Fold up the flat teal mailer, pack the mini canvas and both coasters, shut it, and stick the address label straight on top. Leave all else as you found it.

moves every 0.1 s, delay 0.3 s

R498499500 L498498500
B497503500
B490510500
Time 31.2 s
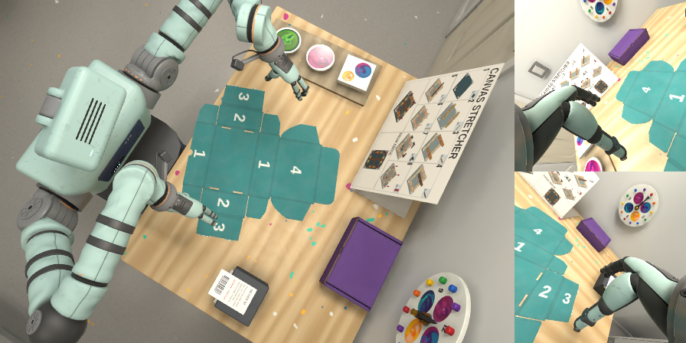C579 R467706266500600500586500450080t513490603i518589604m503590605e414659210 L522700344501600500414500550081t513510603i518411604m503410605e480689418

B480518500
B471527500
R497496506 B464534500
R499497505 B459539500
B456541501
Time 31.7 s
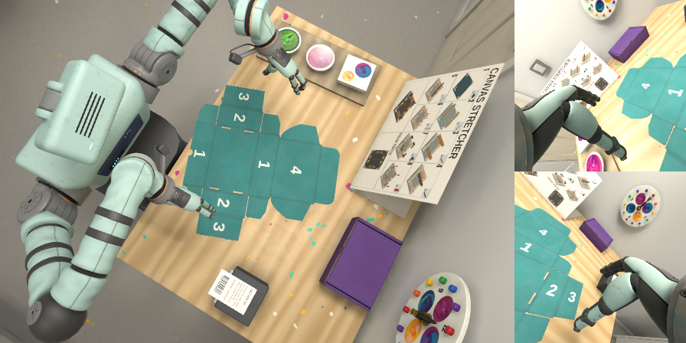C579 R465706270500600501586501450080t513490603i518589604m503590605e412659216 L521700347500600501414500550081t513510603i518411604m503410605e478689424

B456541501
B458539500
B463534500
B470528500
B479520500
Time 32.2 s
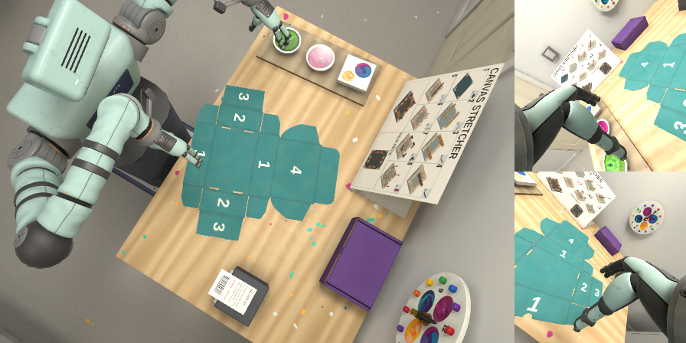C579 R455705304500600500587500450080t513490603i518589604m503590605e403659245 L510700382500600500414500550081t513510603i518411604m503410605e469689454

B489511500
hold
hold
hold
hold
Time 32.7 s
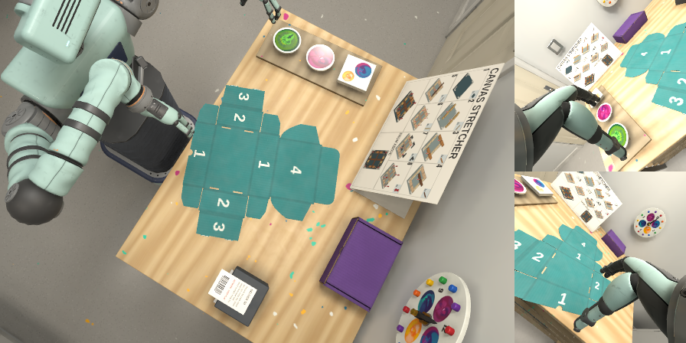C579 R451705321500600500587500450080t513490603i518589604m503590605e397659263 L505700399500600500413500550081t513510603i518411604m503410605e463688472

hold
hold
hold
hold
hold
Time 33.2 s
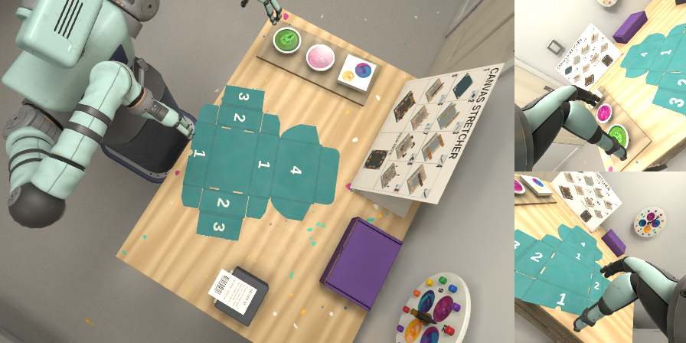C579 R451705320500600500586500450080t513490603i518589604m503590605e398659264 L506700398500600500413500550081t513510603i518411604m503410605e464689472

hold
L498499501
R499500500e501500500 Le499496501
Re501497500 L499499500e497492502
Re501495500 Le496489503
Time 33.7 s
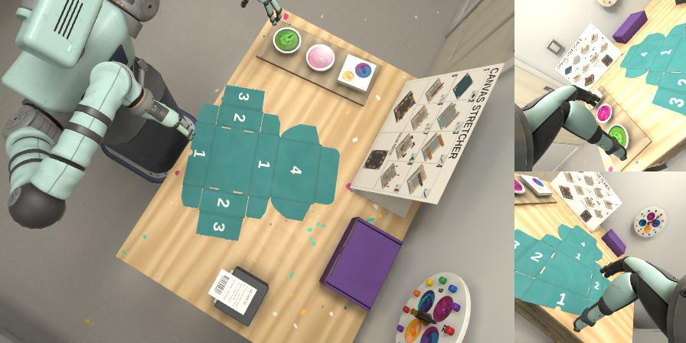C579 R451706320500600500586500450080t513490603i518589604m503590605e398659264 L506700397500600500413500550081t513510603i518411604m503410605e463689472

Re501493500 L498500500e495487504
Re501492500 Le494484505
Re501491500 Le493481505
Re500491501 Le493478504
Re500490501 Le493477504
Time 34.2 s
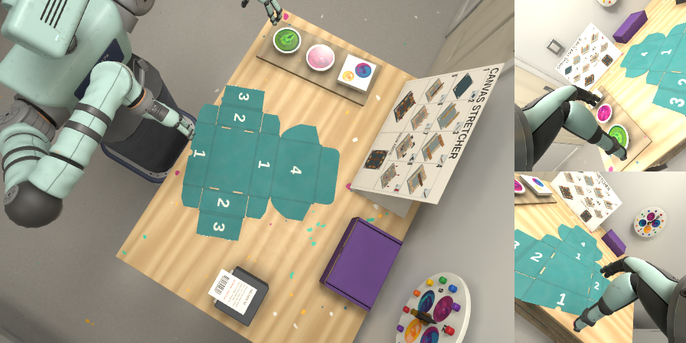C579 R451706320500600500587500450080t513490603i518589604m503590605e398656264 L506700397500600501414500550081t513510603i518411604m503410605e462685474

Re501490501 Le493476504
Re501490502 L498498500e494477503
Re501491502 Le497484502
R498499500e501492501 Le501492502
Re500493501 Le502497501
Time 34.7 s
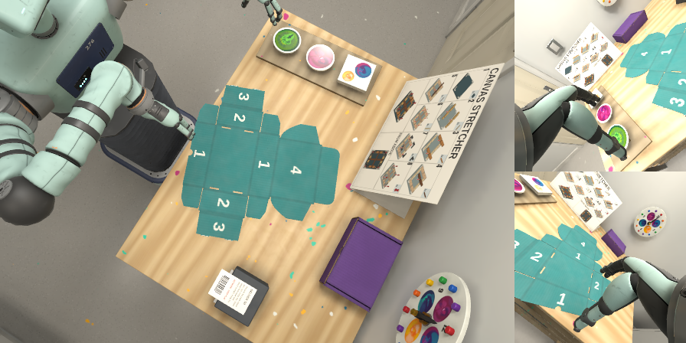C579 R451706320500600500586500450080t513490603i518589604m503590605e398650265 L506700397500600501414500550081t513510603i518411604m503410605e458673476

Re500494501 L498498501e502499501
L498498500
R499496499e500497500 Le502500500
R498498499
hold
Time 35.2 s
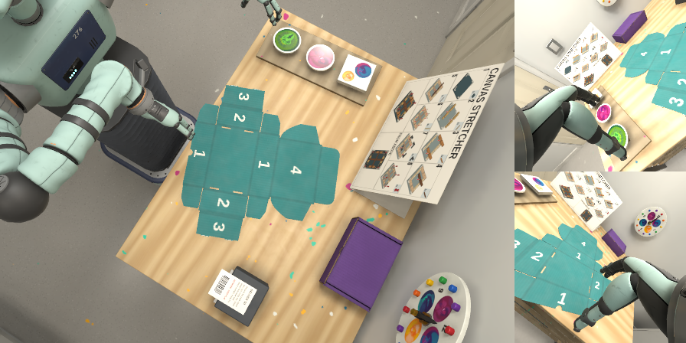C579 R451706320500600500586500450080t513490603i518589604m503590605e398645266 L506700398500600500414500550081t513510603i518411604m503410605e457668477

hold
hold
hold
hold
R498499501501500500500
R496501504504501501500e500502499
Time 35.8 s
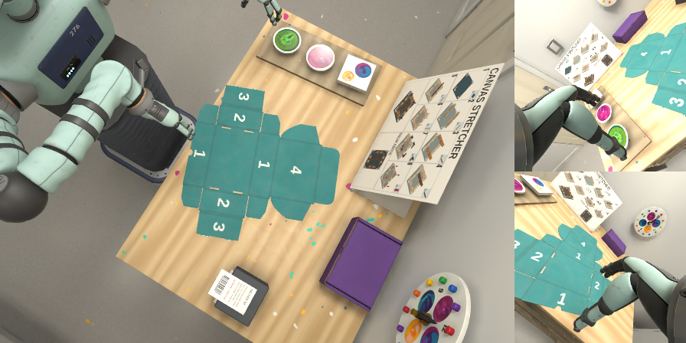C579 R451706320500600500586500450080t513490603i518589604m503590605e398645266 L506700397500600500414500550081t513510603i518411604m503410605e458668477

R494503508508503503500e500503498
R492505512513504505500e499504497
R490507517518506506500e499508495
R487507522522508508500e499510494
R485506527526511510500e499510494
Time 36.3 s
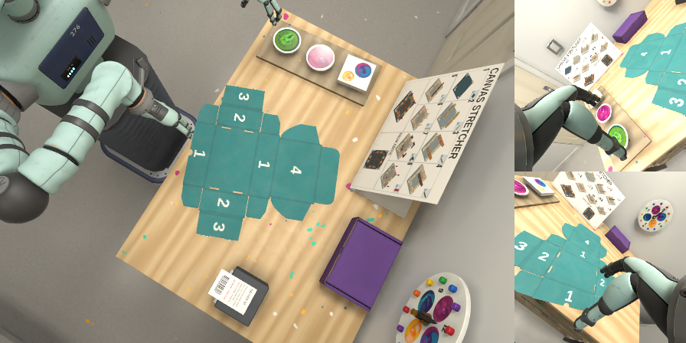C579 R449707323496600509585508448080t513490603i518589604m503590605e398645266 L506700397500600500414500550081t513510603i518411604m503410605e458668477

R484502531531514513500e498512493
R483497536535517516500e497515490
R484490538539521519500e497515491 Le501502500
R487481539542526523500e496517490
R492472537545530528500e496519491
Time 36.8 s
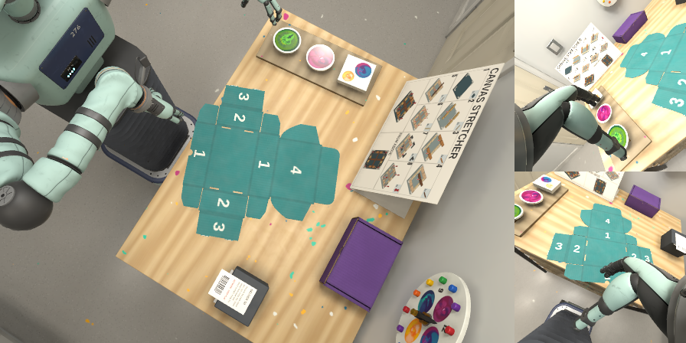C579 R442710339485581556568550446080t513490603i518589604m503590605e397650263 L506700397500600500414500550081t513510603i518411604m503410605e458668477

R499463533547533533500e495520490
R508457526548537539500e495521490
R517454515550539546500e495524491
R527456502551540551500e495525492
R536461488552540555500e494525492
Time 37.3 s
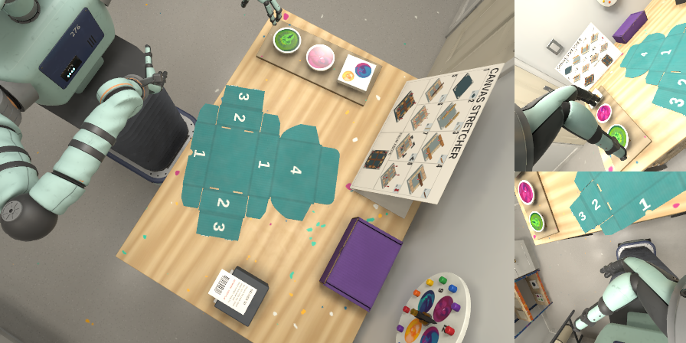C579 R440694360509509599504599490080t513490603i518589604m503590605e395658258 L506700397500600500414500550081t513510603i518411604m503410605e458668477

R543466476553538556500
R549470466555536554500
R550478458556534552500
R547491450556533551500
R546503437553536546500e499532500
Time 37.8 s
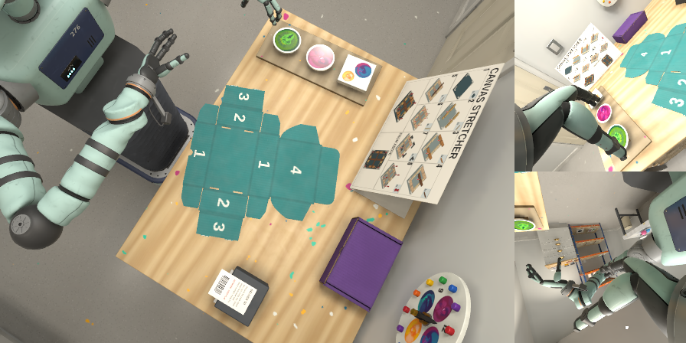C579 R462672354585482549457529586080t513490603i518589604m503590605e392669254 L506700397500600500414500550081t513510603i518411604m503410605e458668478

R546513419544541537500e498535501
R539525407533543531500e497533501
R525536406526542531500e497530502
R508545415523537532500e496528503
R493549427520531531500e495526504
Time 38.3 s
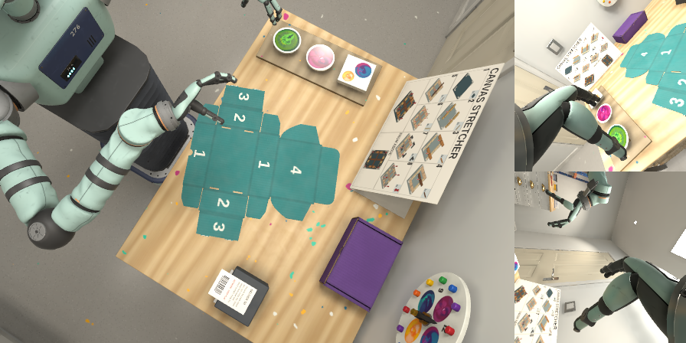C579 R486673323592538496528439574080t513490603i518589604m503590605e391684253 L506700398500600500414500550081t513510603i518411604m503410605e458668478

R482550439518526531500e495524504
R476548452516521530500e496521504
R472543463515516527500e496519504
R471537471513512524500e496517504
R473531478511509521500e497514504
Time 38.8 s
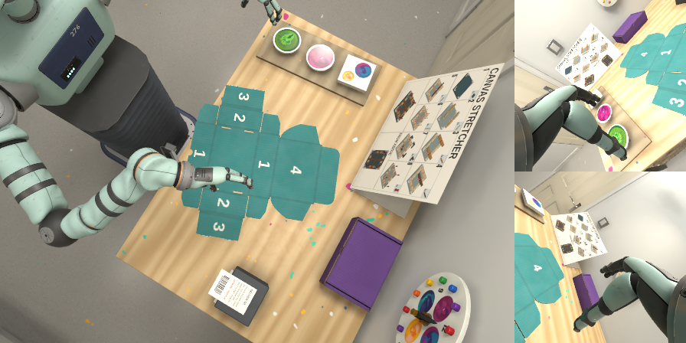C579 R487702277536591479593464505080t513490603i518589604m503590605e388698254 L506700397500600500414500550081t513510603i518411604m503410605e457668478

R476524484509506517500e497511503
R479518488507504513500e497508502
R484513492505502510500e498506502
R490507495503501506500e500504502
R495502498502501503500
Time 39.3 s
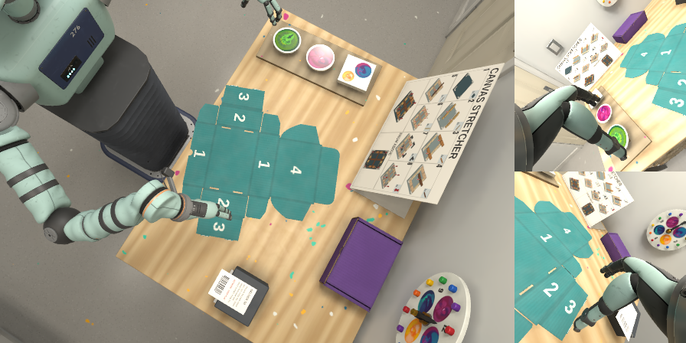C579 R472721264496600497599503485080t513490603i518589604m503590605e385707255 L506700397500600500414500550081t513510603i518411604m503410605e457668478

R497500500
hold
hold
R499498500
hold
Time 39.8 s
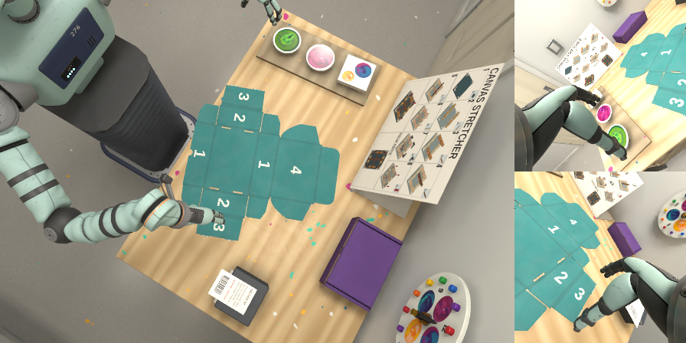C579 R468724263488599502598512483080t513490603i518589604m503590605e384709256 L506700397500600500414500550081t513510603i518411604m503410605e457668478

R499498500
R498497500
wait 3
R515510497t500505501i500495501m500495500 L497517485500495502500t500495501i500505501m500505500e520523486
R530523494 L496535467501491503500e536542471
R533532494i500495501m500495500 L497542458501491503500i500505501m500505500e538545462
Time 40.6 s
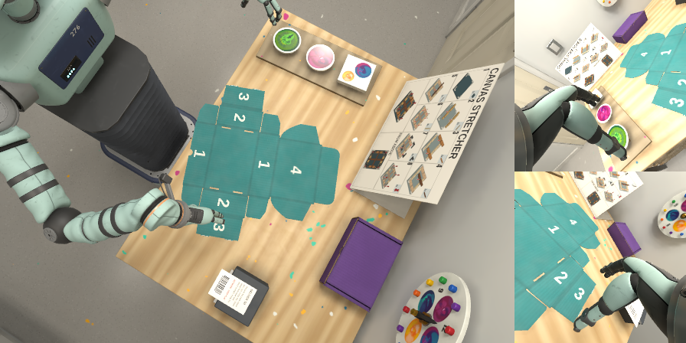C579 R468724263488599502598512483080t513490603i518589604m503590605e384708256 L506700397500600500414500550081t513510603i518411604m503410605e457668478

R528537495t500506500i500495500m500495500 L497541458501490503500t500494500i500505500m500505500e532540458
R519541496m500495500 L494541460501490503500m500505500e526537456
R512538498t500506501i500497500m500498500 L493539461501491503500t500489501i500506501e520534456
R505524500t500518501i500489501m500494500 L493541462501491503500t500499500i500501500e514534456
R500508500499500499500t500499500i500499500m500499500 L494543463501491502500e509534457
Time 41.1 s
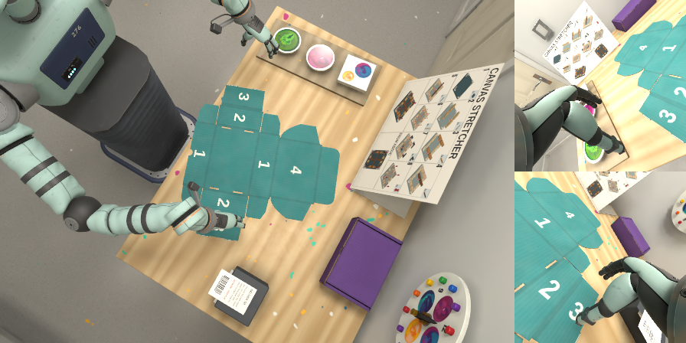C579 R481738260487599503598513483075t513496604i518582606m503584605e393712263 L505718381495600502407495537075t513504604i518418606m504417605e473686462

Rt500496499i500502499 L495546466500491502500
L496544470500492502500
Ri500503500 L497526482500495502500
L499508495
L499500501
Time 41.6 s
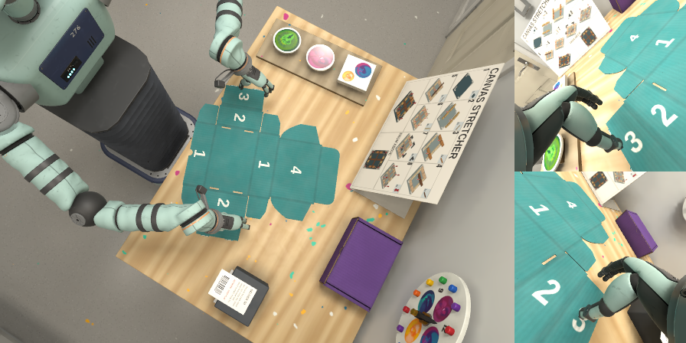C579 R485749260488599502598512483065t513501605i518578605m504579605e395715266 L502744358489599502403489519067t513500605i518421606m504420605e480703439

hold
hold
hold
L499498501
L499497501
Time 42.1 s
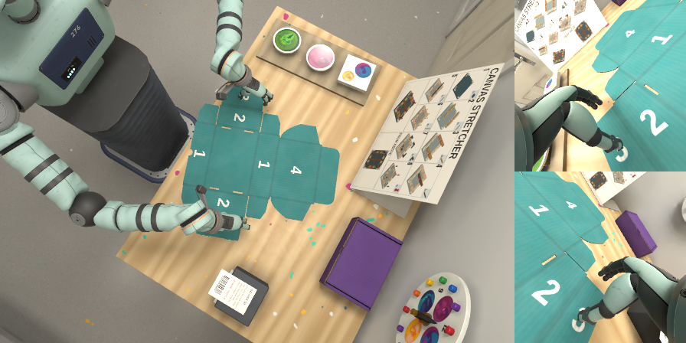C579 R485749260488599502598512483068t513499604i518580606m504580605e395715266 L501749355488599502402488517068t513501604i518421606m504420605e479708434

hold
L499498501
hold
hold
R503511501 L502512501
R506523501 L505524501
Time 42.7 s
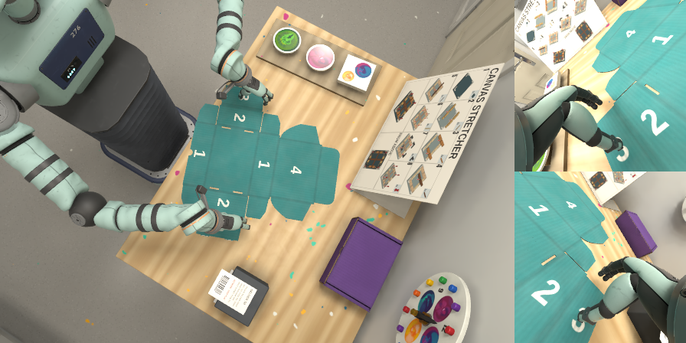C579 R485749260488599502598512483068t513499604i518580606m504580605e395715266 L501748356488599502402488517068t513501604i518421606m504420605e479708434

R504524501 L504523501
R501517501 L501517501
R498509501 L499509501
Li500499500
hold
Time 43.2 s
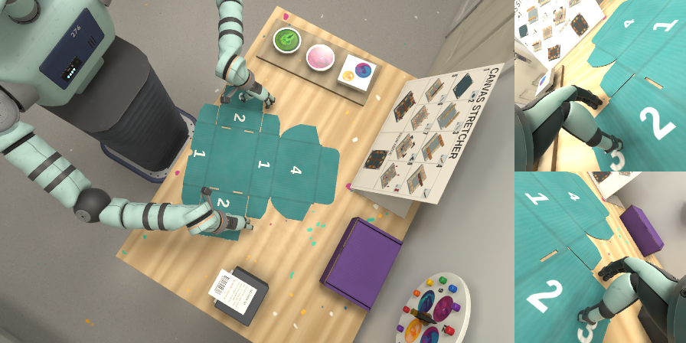C579 R487757260489599502598512483067t513499604i518579606m503579605e396717269 L504757356488599502402488517067t513501604i518421606m503421605e477712434

Ri501498500 L500507500
R500507501i501498500m501499501
R499502502 L499502501m500500502
R497498503i501498500m501500502 L498497503
R495497503 L495497503
R491497504 L492498503
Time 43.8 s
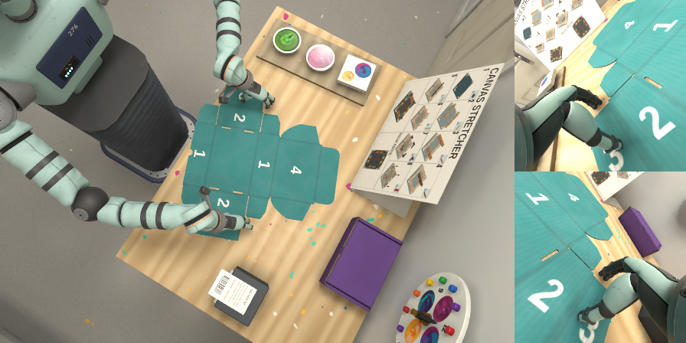C579 R487757260491600501598509483068t513499604i517580605m503580604e396717269 L503757356491600501402490517068t513501604i518420605m503420604e477713434

R484498506500501501500i500501500 L491498505500502501500
R478499508500503501500m501497500 L492499506500504501500m499502500
R473499510501505501500 L492499506500505501500m499503500
R470499511501507501500i499500500m500498500 L491499506500506500500
R469499512500507501500 L490499505500507500500
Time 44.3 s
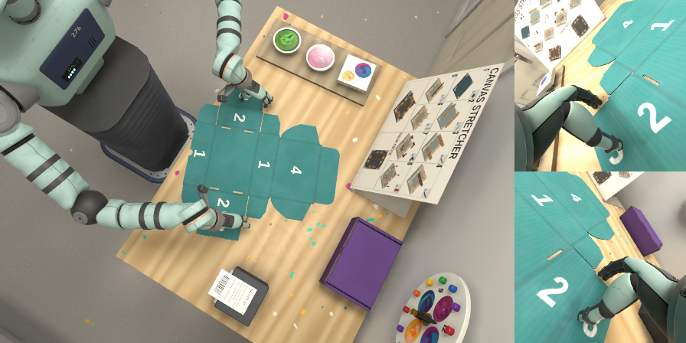C579 R484756261489599501598511482068t513499604i518579605m504581606e392719267 L501756357489599502402489518069t513501604i518420605m504419606e477712436

R468499512500507501500 L491498506500507500500
R468499513501507501500 L491498506500507501500
R469499513501507501500m499499499 L490499505500507501500m501500499
R469499513500507501500 L490499505500507500500
R469499513500506500500 L490499505500507500500m501499499
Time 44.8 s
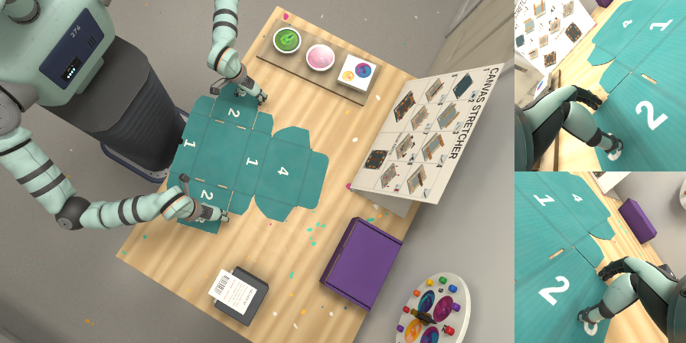C579 R468756267489599503595511470068t513499604i517580605m504579606e379726264 L497756360489599503405489530068t513501604i518420605m503421606e476711441

R469499514501506500500 L490499505500506500500m500499500
R470499513501507501500m500501500 L490499504500506500500
R475500511500506501500 L492499503500505500500
R482500508500504501500 L494499502501504500500i500501500
R491500504
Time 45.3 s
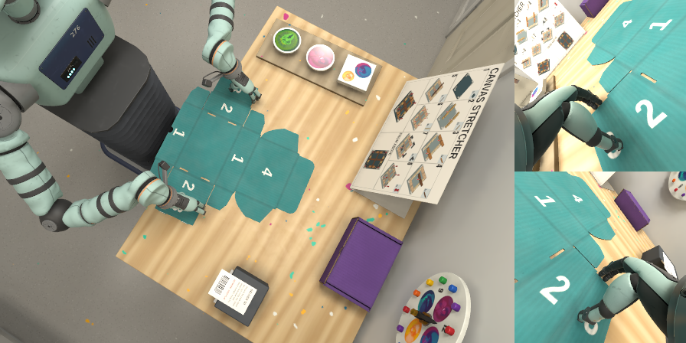C579 R451756274490599505590511458067t513499604i517580605m503579605e365731263 L492756363489599505410488542068t513501604i518420605m504420605e474711446

R498498501i501500500 L498496500500501500500
R503487495501495500500 L496485496500502499500
R507476488501489499500 L491476490501505497500
R509482480502479498500e501487490 L478482480504512492500
R511494473503470497500e496491492 L464494472506519488500
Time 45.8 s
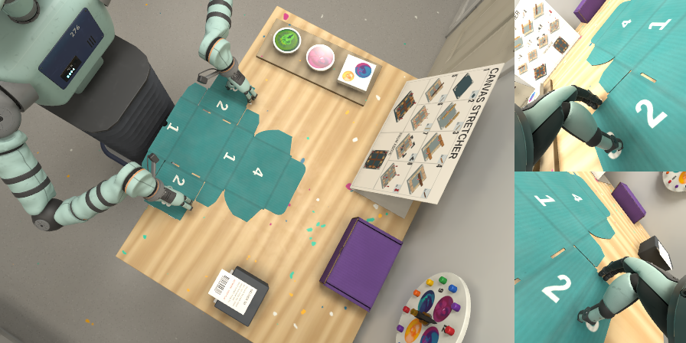C579 R443756278490599505587512453068t513499604i517580605m503580605e360733264 L490756364490599506413488547068t513501604i518420605m504420605e474710448

R510500469503466497500e499492493 L457500468506522487500
R510500468503465496500e506492495 L456502467506522487500
R511500469503465495500e514491496 L457502468506522487500
R511500469503465495500e523489497 L457501470506522487500
R511500470502465496500e532485498 L457501470506521487500
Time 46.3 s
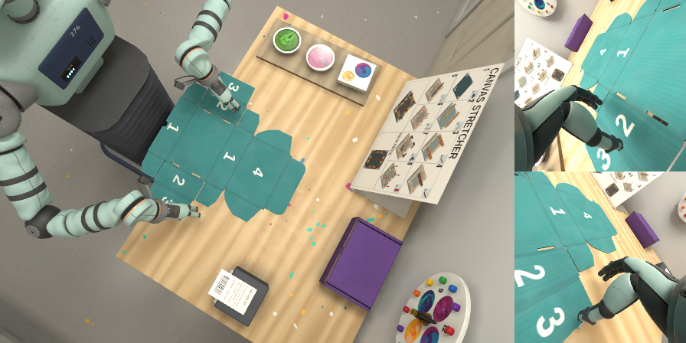C579 R449750266490599505599510495068t513499604i518580605m503580605e360727258 L476750352509599514427497568068t513501604i518421605m504420605e477712434

R510500473502468496500e537481500 L460501472506520488500
R506499484501480498500 L475501484504513493500
R501498496 L492500496
R499498501
hold
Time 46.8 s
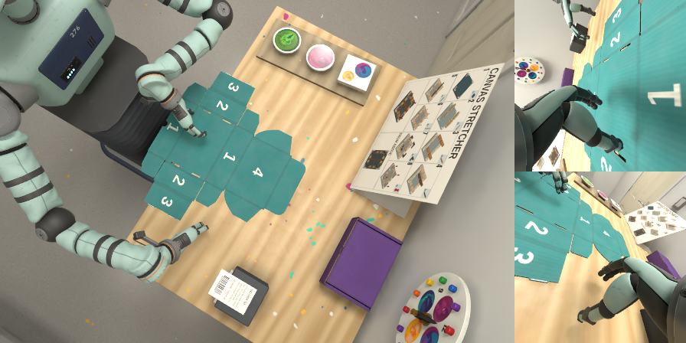C579 R455751249494600507583501556068t513499604i518580605m503580605e373719257 L455751335539591516460502591068t513501604i518421605m504420605e474719408

hold
hold
R500499501
R500499502 L499498501
hold
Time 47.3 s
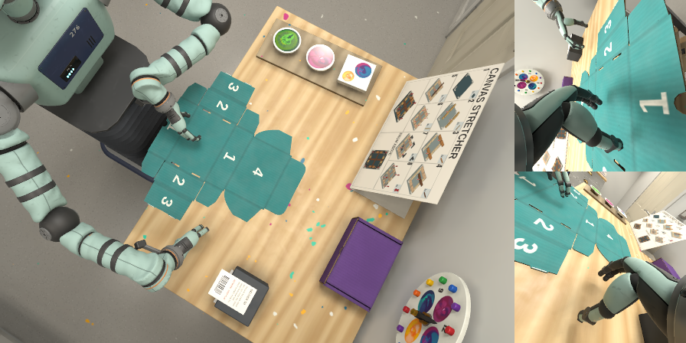C579 R456751248494600507579500561068t513499604i518580605m503580605e376718257 L453751334542590515463502593068t513501604i518421605m504420605e473719406

hold
hold
Rt517489498i500506500m500513500
Ri501521493m500521496
Rt518491497i502521492m501522495
Rt518497496i502517492m501521492
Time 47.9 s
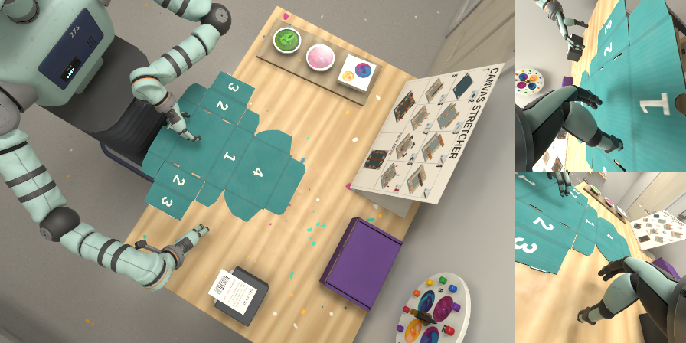C579 R456751248494600507579500561068t513499604i518580605m503580605e376718257 L453751334541590515463501593068t513501604i518421605m504420605e473719406

Rt518500495i502515490m500518491
Rt518501494i502514489m500515492
Rt517501493i502512489m500510494
Rt514501494i501511489m500507496
Rt513502494i501507493m500506496
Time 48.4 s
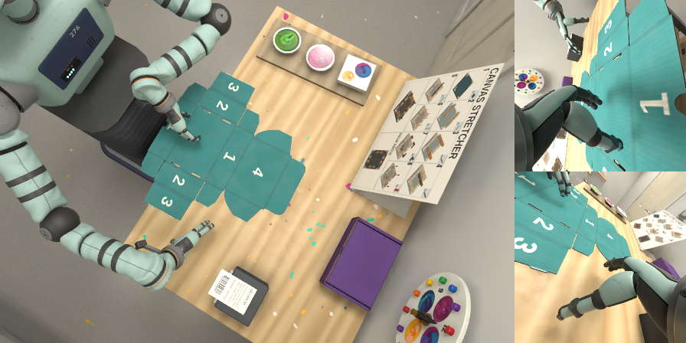C579 R456751248494600507579500561080t541488600i520605596m504611598e376718257 L453751334541590515463501593068t513501604i518421605m504420605e473719406

Rt512503494m500506496
Rt513503492m500505496
Rt514504490m500505496
Rt514504489
Rt513505488
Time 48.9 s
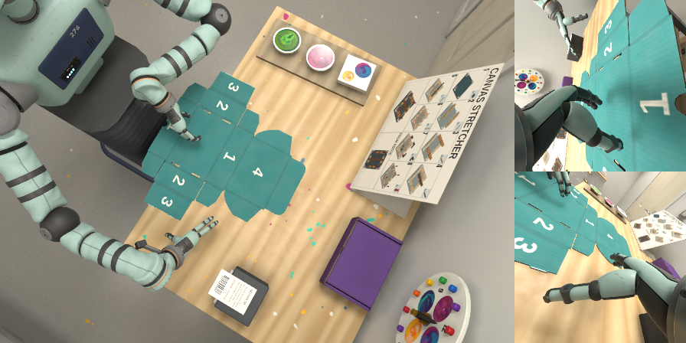C579 R456751248494600507579500561080t564490590i522621581m504624589e376718257 L453751334541590515463501593068t513501604i518421605m504420605e473719406

Rt512505488
R499498502t511506487
Rt510506487
Rt509506486
Rt508506486
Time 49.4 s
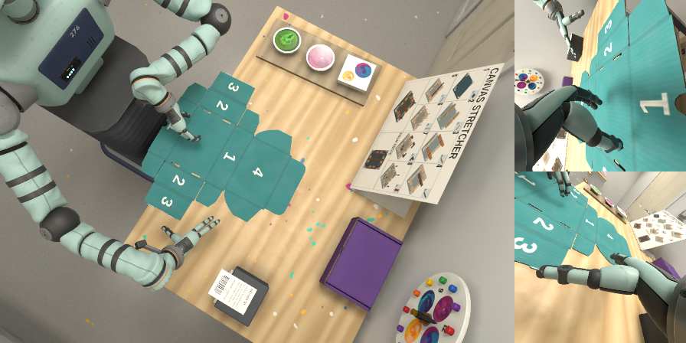C579 R456751248494600507579500561080t584497574i523621581m504629585e376718257 L453751334541590515463501593068t513501604i518421605m504420605e473719406

Rt507507485
R503503502502498498500t506508484 L500503499
R509513505506495496500t505508484 L500511496499499500500
R513520507509493495500t503506487 L500514495
R514521507510493495500 L500513498
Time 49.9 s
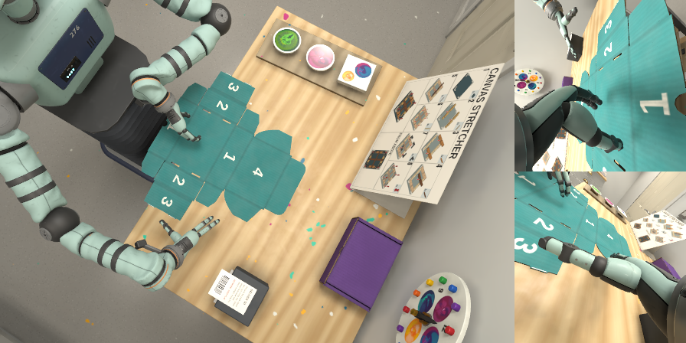C579 R456751248494600507579500561080t598507552i523621581m504629585e376718257 L453751334541590515463501593068t513501604i518421605m504420605e473719406

R512520508508494495500 L499509501498500497500
R508518510504496497500 L498504503496500491500
R505512509 L498504503494499488500
R503504504500500500500 L498504503493500487500
R503500505 L499503503495500490500i502499500e498503499
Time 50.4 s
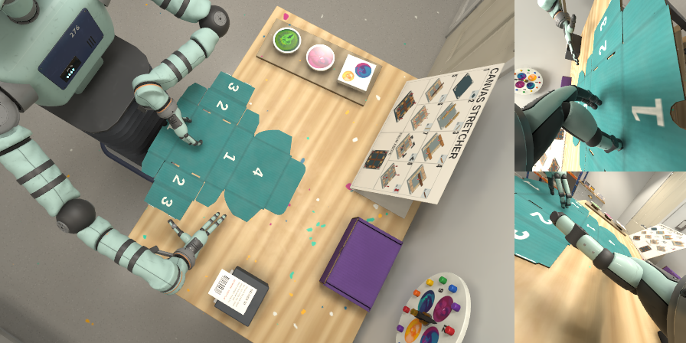C579 R462761251500598521572485568080t603515535i523621581m504629585e387718263 L453757331542590514462503593068t513501604i517421605m504420605e472721406

R506499512 L500503502
R509498518
R511496522 Lt502500500i503500500
R511494523
R510490522 Lt503500500
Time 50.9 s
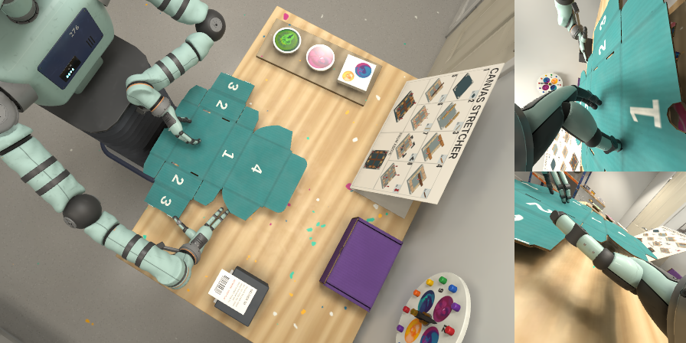C579 R465765254502597523570482569080t603515534i523621581m504629585e390719266 L452757332558581506463520591068t511501604i517420605m504420605e469725405

R510486520502496495500 L502503501502501503500t503500501
R511485519505488487500 L503503501505501509500
R508481517507483484500 L503504500508500513500t503500501i504500501
R501475512506481485500i501502497 L503504500510500514500t502501500i505501501
R493471510503483489500i503503495 L502505500509500512500t500500499i506502501
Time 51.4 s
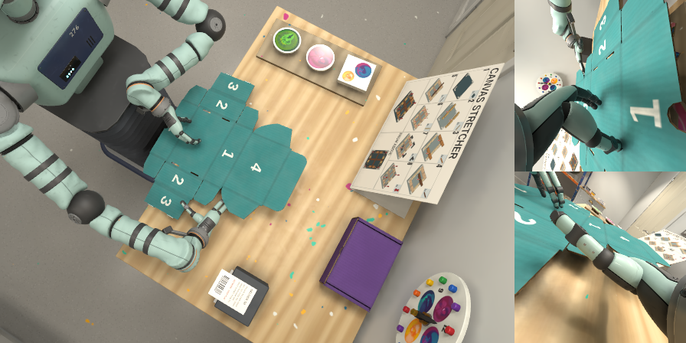C579 R471762267504597524568480571080t603515534i522620582m504629586e390722268 L452757332557582506463519591068t512501604i516420605m504420605e469725405

R486470511500487495500i504505491 Lt498500499
R480474514498492499500i506507489 Li507503501
R476479515496496501500i506507490 L500505502503501502500i507503501
R473483516495499502500i505502498 Li508503501
R472488517495501503500i502495508 Lt500499501
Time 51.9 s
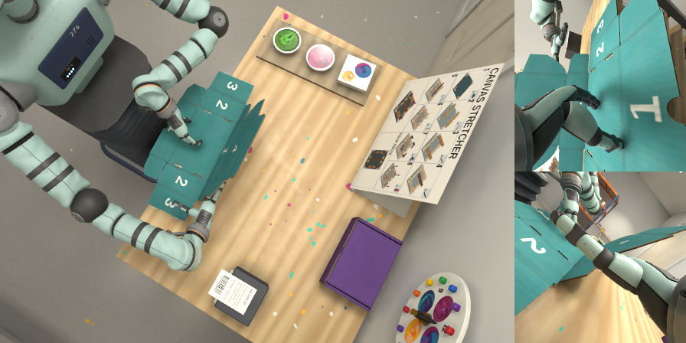C579 R470749274515593534538463585080t603515534i522620581m504629585e392720269 L453757331542590515461503592069t514501604i514419605m503420605e471722405

R471493517495501503500i500495508 Li508504501
R470498516494501503500i498495508 Li508504501
R472504515494501503500i496494508 L498505501t501499500i508505501
R476508513495500503500i496494506 Li509505501
R483508509496499502500i497497503 Lt501497500i504505501m500502500
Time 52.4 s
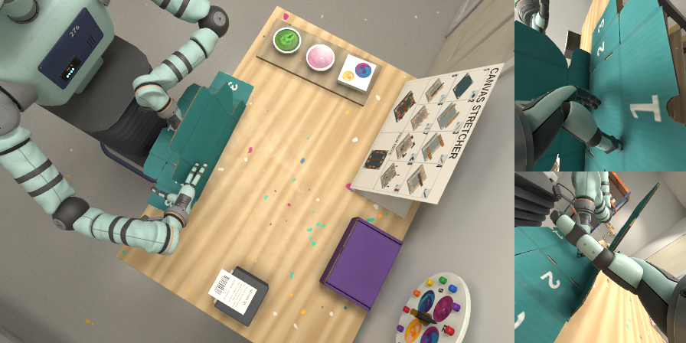C579 R456742282511596524539473588080t603515534i525621580m504629585e377727264 L453757332541590515461502592069t512501605i516419605m503420605e472722406

R492504504i501505493 Lt501492501i502508501m500504500
R506501495502500500500i504506493e508501504 Lt501490501i502509501
R523501485505500498500i509506493e522498506 Lt501493501i502507501m500502500
R533505480507498496500i510505492e531495507 Lt502495500i503506501m500499500
R535513479508497496500i509505492e536492509 Lt502496500i504505501e502497499
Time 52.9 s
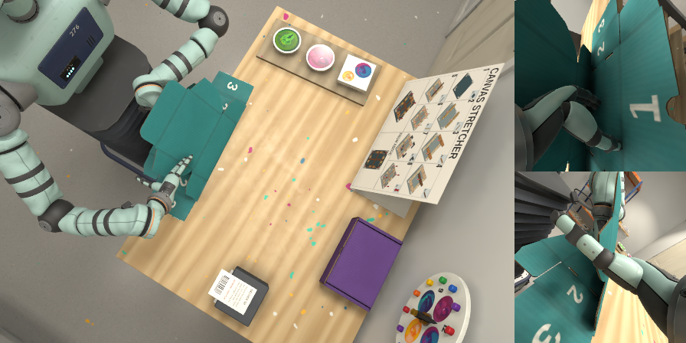C579 R445745288508598516541482590080t603515534i518615588m504629585e367730263 L453757332541590515461503592068t512501605i516419605m503421605e471722405

R532520480508498496500i505505492 Lt502498500i504504501
R527525481507501496500i499505491 Lm500499500
R518529483504507499500i492505491 Li504503501
R507530485500515505500i487503494 Lt501499500
R501523488498516507500i488501498
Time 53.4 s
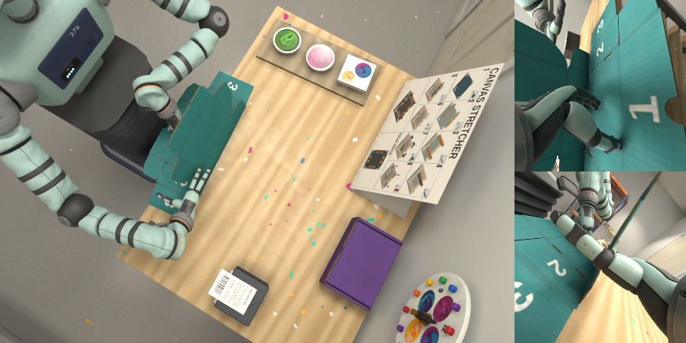C579 R461751278512595530537467587080t603515534i529624577m504629585e382727267 L453757331541590515462502592067t511500604i514419604m503422605e472721405

R499510494i497497505 Lm500499500
Ri504495507 Li504502501
Ri510493510
Ri513491509
Ri512489510
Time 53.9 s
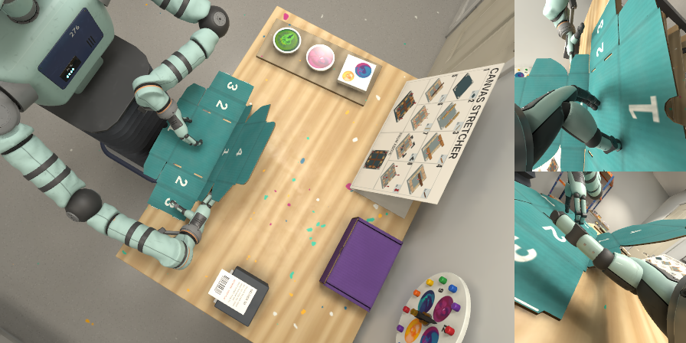C579 R465764271513594531554467578080t603515534i516627573m504629585e385728270 L453757331541590515462502592067t511500604i514419604m503422605e472721405

Ri507492506
R500499500i499498502
Ri489506494
R500499500i486512487
Ri486512484
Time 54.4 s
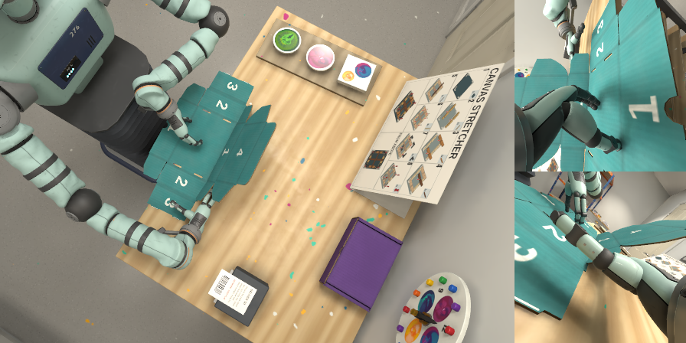C579 R465764271513594530554468578080t603515534i531614587m504629585e385728270 L453757331541590515462502592068t511500604i514419605m503421605e472721405

Ri495505495
Ri503498503
Ri506496507
R499499497499499500500i506495506
R495499481496493498500i507494506
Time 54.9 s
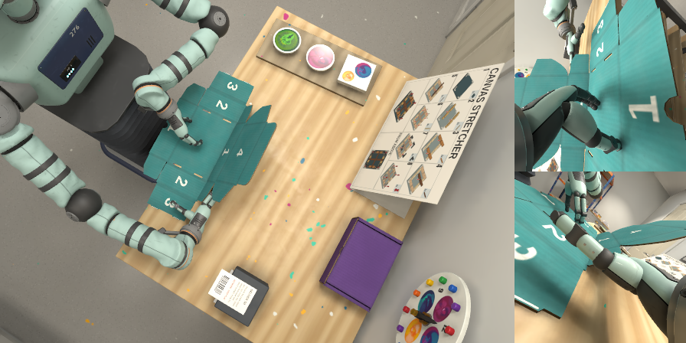C579 R465764271513594530554468578080t603515534i516625574m504629585e385728270 L453757331541590515462502592068t511500604i514419605m503421605e472721405

R489497466493488497500i504497503
R482491475493490499500i500500499
R476486494493495501500i498502498
R474483509492498503500i497503497
R477482517491499504500i497503497
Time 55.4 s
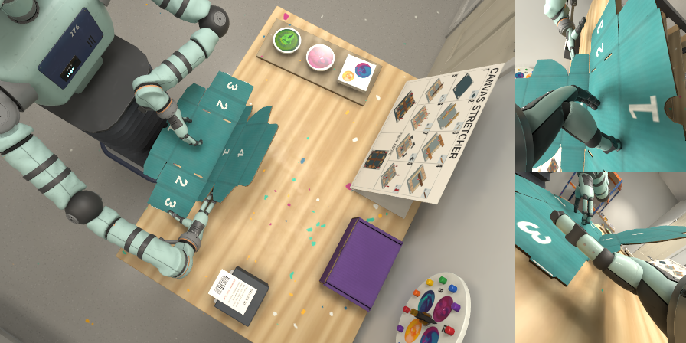C579 R464764265513595527548470583080t603515534i525618583m504629585e388722267 L453757331541590515462502592068t511500604i514419605m503421605e472721405

R482484524492500505500
R487487528494500504500i500502498
R495493530496500502500i504501499
R503498531i504500500
R507503530i502499502m502501499
